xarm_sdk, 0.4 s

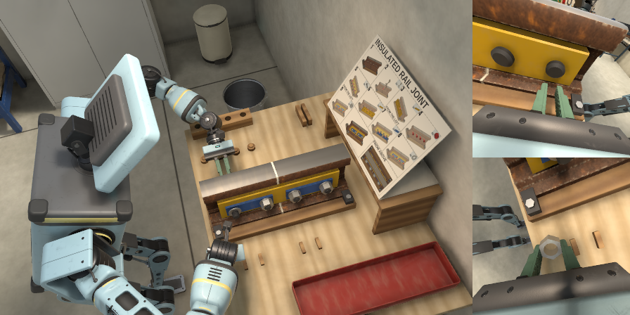R 403 -187 60, 1 37 -93, 100 -8 -2, 35. L 457 102 94, 2 -90 -43, -100 -3 1, 16. Base. Camera 458 -764 1316, 4 61 -79, 97 -21 -12
right.set_servo_cartesian([402.7, -186.7, 60.4, -178.5, -21.9, 84.8])
right.set_gripper_position(273)
left.set_servo_cartesian([457.1, 102.4, 93.9, 178.6, -64.8, -86.9])
left.set_gripper_position(126)
base.move(0.0, 0.0, 0.0)

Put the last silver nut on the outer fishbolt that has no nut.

right.set_servo_cartesian([422.9, -161.1, 80.2, -177.4, -46.4, 85.6])
right.set_gripper_position(164)
left.set_servo_cartesian([457.2, 102.7, 94.1, 178.5, -64.9, -87.1])
base.move(0.1, 0.0, 0.0)
